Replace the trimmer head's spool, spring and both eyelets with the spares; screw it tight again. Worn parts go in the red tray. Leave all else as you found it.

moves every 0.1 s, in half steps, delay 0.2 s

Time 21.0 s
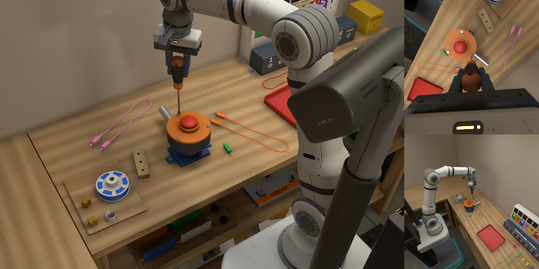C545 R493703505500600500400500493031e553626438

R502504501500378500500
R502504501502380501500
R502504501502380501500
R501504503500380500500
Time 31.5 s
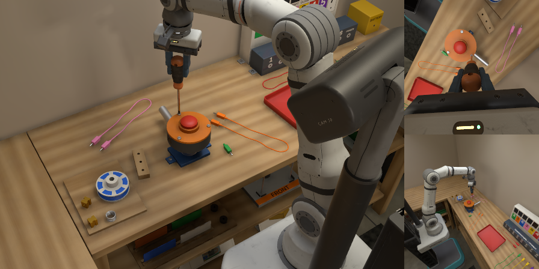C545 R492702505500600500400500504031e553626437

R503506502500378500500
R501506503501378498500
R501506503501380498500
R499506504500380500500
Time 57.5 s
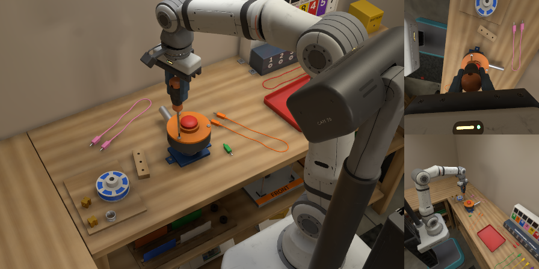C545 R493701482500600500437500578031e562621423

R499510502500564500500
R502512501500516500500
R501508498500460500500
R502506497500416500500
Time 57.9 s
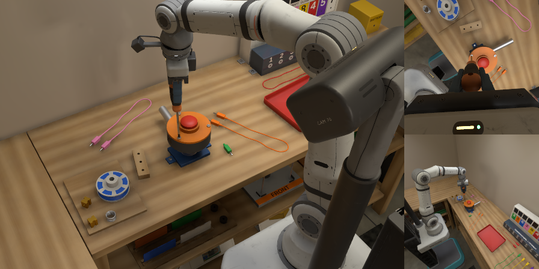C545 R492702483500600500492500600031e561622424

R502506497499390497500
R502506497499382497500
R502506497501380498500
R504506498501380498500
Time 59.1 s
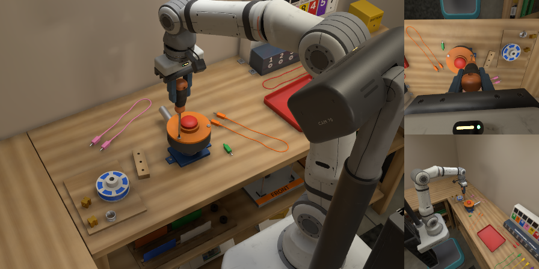C545 R494702482500600500435500424031e562621423

R499506504500380500500
R498506503500378500500
R498506503500378500500
R498506503502380501500
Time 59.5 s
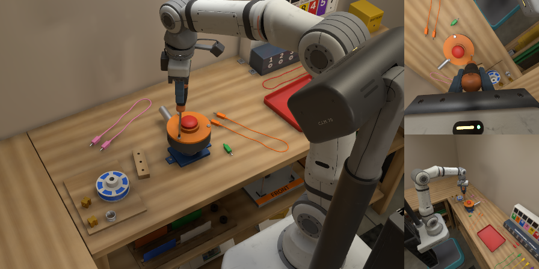C545 R495702483500600500516500401031e562621424

R496506502500380500500
R496506502500380500500
R494506501500382500500
R497506501500394500500
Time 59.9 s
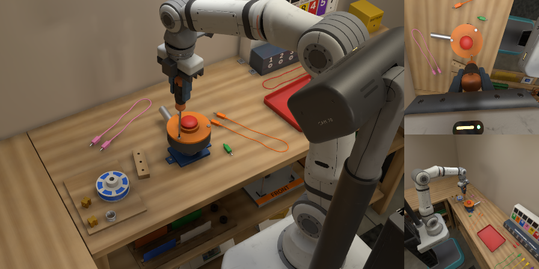C545 R494702484500600500585500448031e561622424

R497506501500432500500
R498506499500472500500
hold
hold
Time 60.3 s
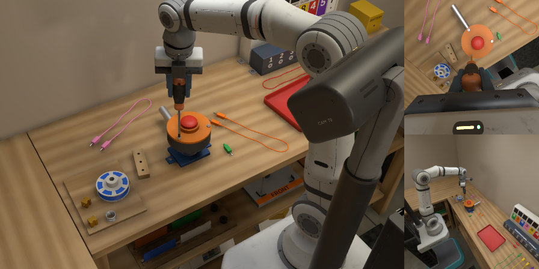C545 R494702484500600500600500506031e561622424

R500500500
R499494502500506500500
R500492500500544500500
R503492499500584500500
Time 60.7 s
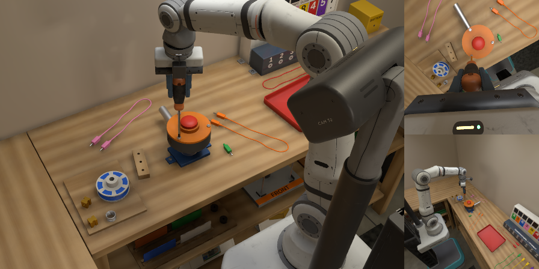C545 R494702484500600500600500506031e561622424

R504496498499608502500
R504498498499616502500
R503498495500618500500
R503498495500618500500
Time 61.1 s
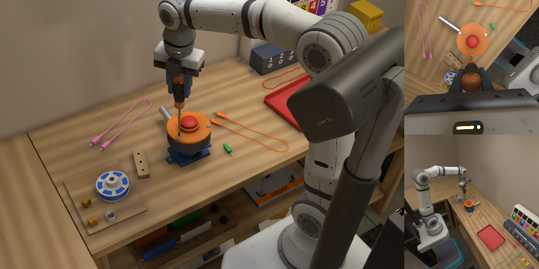C545 R494701484500600500585500447031e562621424

R501500496500618500500
R501500496499618502500
R498500496499618502500
R499498497499618502500
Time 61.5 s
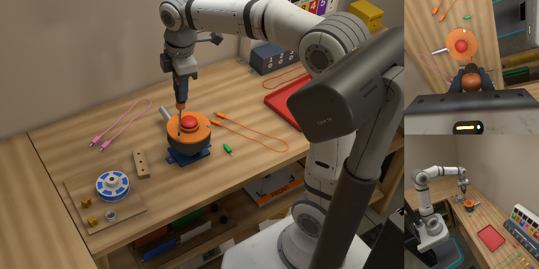C545 R494701483500600500514500401031e562621423

R498500496500618500500
R498500496500618500500
R498500496499618502500
R497498498499620502500
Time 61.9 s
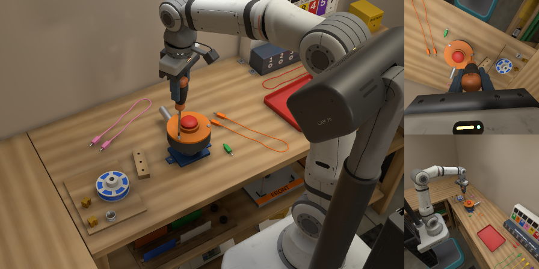C545 R494701482500600501434501425031e562621423

R496498499499620502500
R496500499499618502500
R497500501499618502500
R499500502500618500500
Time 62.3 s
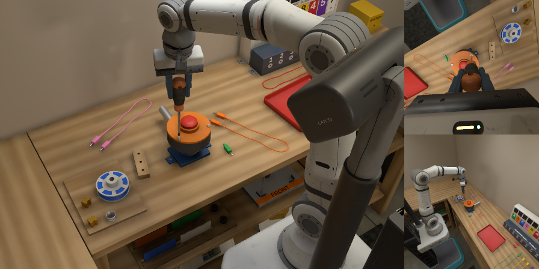C545 R493701482500600500400500503031e562621423

R498498503500618500500
R496498502500618500500
R498502503499614502500
R499506504501604503500
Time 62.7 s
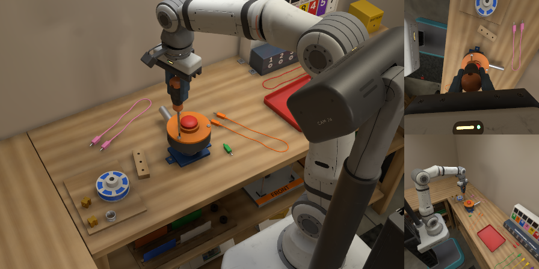C545 R493701482500600500437500578031e561621424

R501510503502566501500
R501510498500518500500
R499508497501460498500
R499506497501414498500
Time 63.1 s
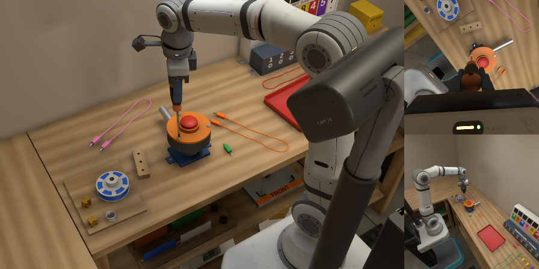C545 R493702483500600500492500600031e561621424

R501506498499390497500
R504506498498382499500
R504506498500380500500
R504506498501378498500
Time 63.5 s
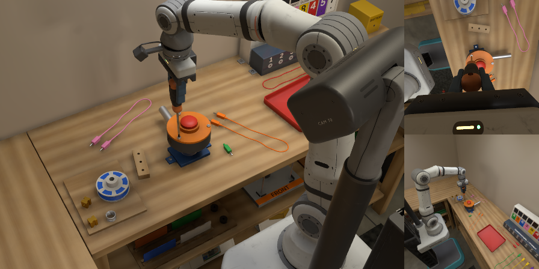C545 R493702482500600500428500570031e561621424

R503506499501378498500
R504506501501378498500
R504506501500380500500
R503506502501380498500
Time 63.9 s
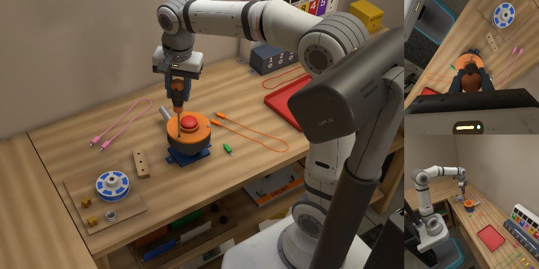C545 R493702482500600500400500501031e562621423

R502506504501380498500
R502506504501378498500
R502506504500378500500
R501506506502378501500
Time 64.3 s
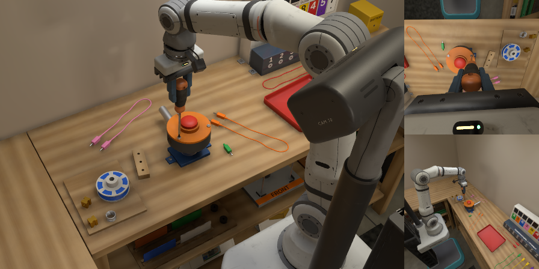C545 R494702482500600500435500424031e562621423

R499506504502380501500
R498506503503380499500
R497506505501378498500
R497506505500378500500
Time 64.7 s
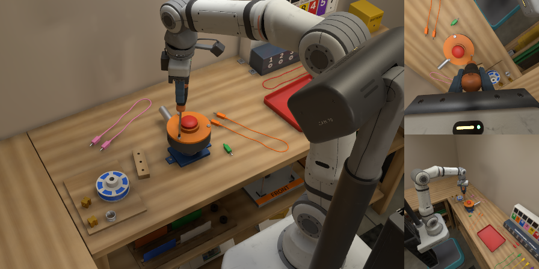C545 R495702483500600500515500401031e562621423

R497506505500380500500
R496506502502380501500
R494506501500382500500
R494506501500394500500
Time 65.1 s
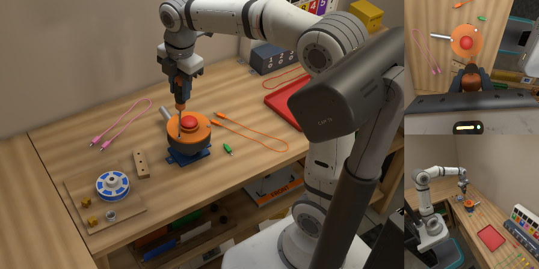C545 R494702484500600500585500448031e561621424

R497506501500432500500
hold
hold
R500506500500498500500
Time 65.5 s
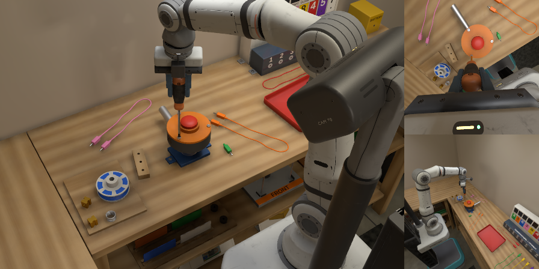C545 R494702484500600500600500506031e561622424

R498504499
R498494499
R500482500500506500500
R503478499500544500500
R507482497500586500500
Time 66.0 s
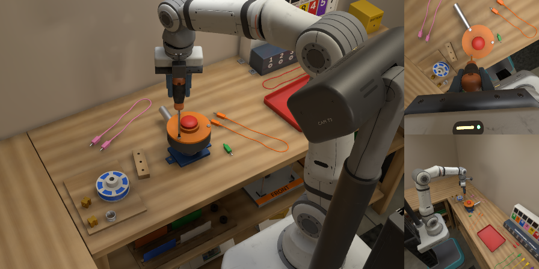C545 R493701484500600500600500505031e561622424

R511488495500606500500
R515490496499612502500
R519492493499612502500
R521494494500612500500
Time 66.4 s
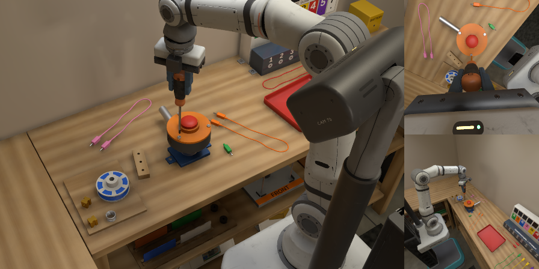C545 R495698483500600500585500447031e563621422

R521496494500612500500
R522498495500612500500
R526500498500612500500
R524500499500612500500
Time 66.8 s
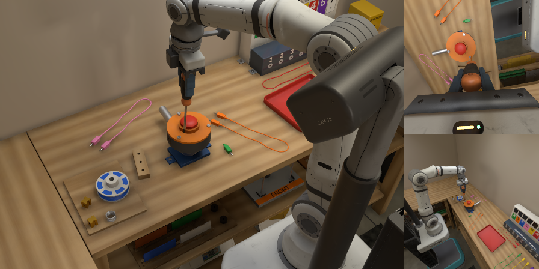C545 R499697482500600500519500402031e567620420

R524500504499612502500
R523500508499610502500
R521500512500610500500
R517498514500612500500
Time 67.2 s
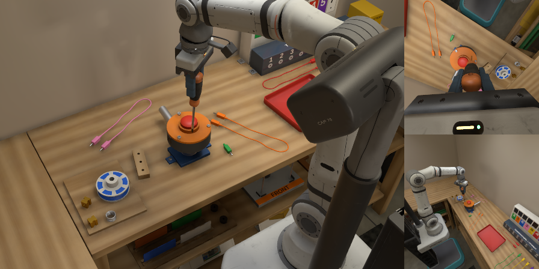C545 R505697483500600500441500419031e569620418

R513498516500612500500
R512498518499612502500
R508502520501612503500
R506504521502612501500
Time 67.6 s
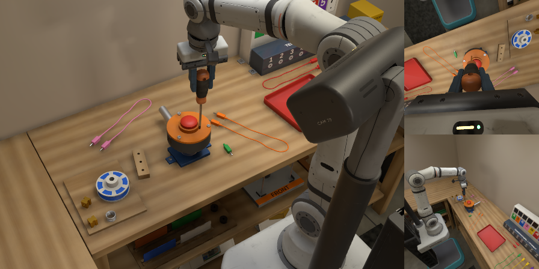C545 R508697486500600500401500488031e569620419

R504504519500612500500
R502506518499612502500
R503506517499612502500
R503504514500612500500
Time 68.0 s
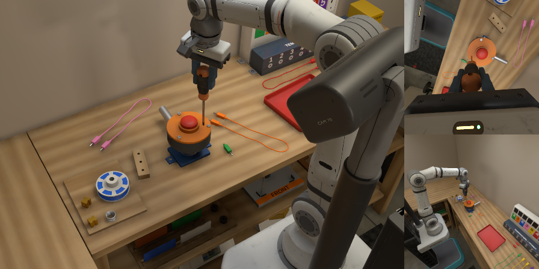C545 R509698490500600500424500565031e568620421

R499504512500612500500
R499506509500604500500
R501504506500566500500
hold
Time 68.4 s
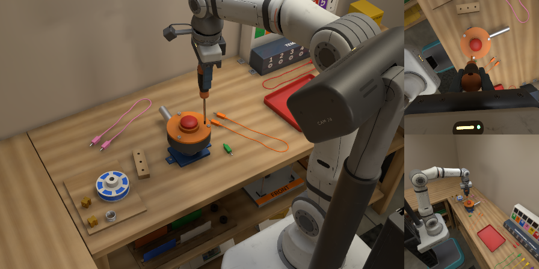C545 R509699493500600500495500600031e566621423

R501498498502504501500
hold
hold
R511508509
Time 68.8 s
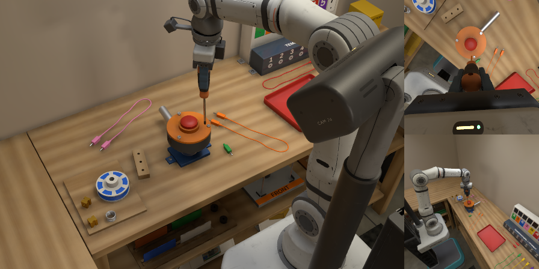C545 R510699493500600501515500599031e567621422

R519514518
R514512514498500499500
R505508503
R500510500
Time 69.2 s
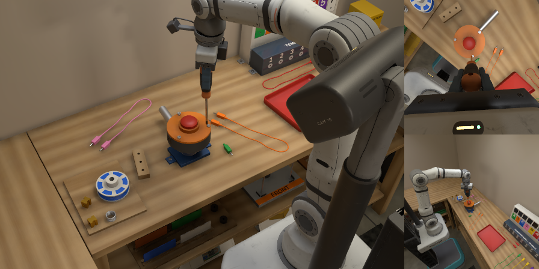C545 R512701495500600500515500599031e566621424

R501510498500492500500
R501508498500456500500
R501506496500416500500
R501506496500390500500
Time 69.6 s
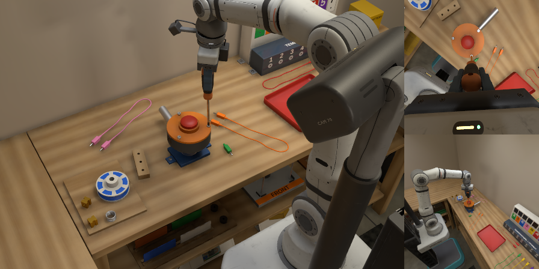C545 R512703495500600500509500600031e566621424

R501506496498382499500
R501506498498380499500
R502504497500382500500
R504504498500382500500
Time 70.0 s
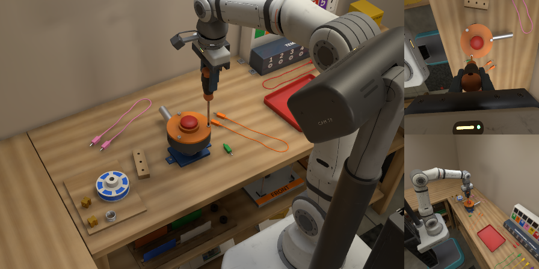C545 R512703495500600500436500577031e567621423

R504504498500380500500
R503504499501380498500
R503504499500380500500
R503504502500380500500
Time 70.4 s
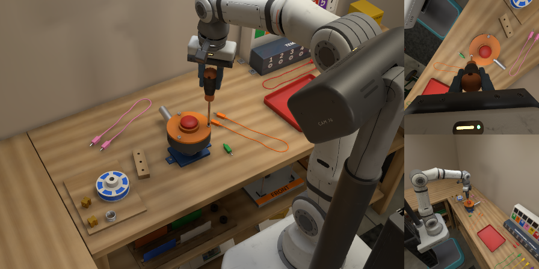C545 R513703494500600500400500500031e567621422

R502504504500380500500
R502504504500382500500
R501504503500382500500
R501504503500380500500
